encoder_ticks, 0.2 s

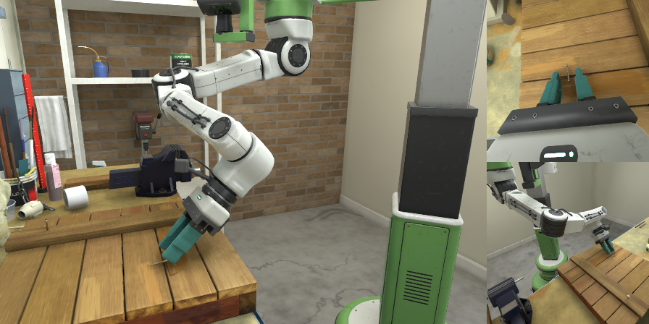R joints -49 77 -102 96 -148 91 106, 377 567 987, 50 50 -71, 71 -70 1, 29. Torso joints 551. Camera 34 1024 1298, 38 -89 -25, -92 -39 0
1486,2923,883,3136,363,3085,3254,29,551

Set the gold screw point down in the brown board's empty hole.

1487,2918,880,3131,357,3078,3253,29,551
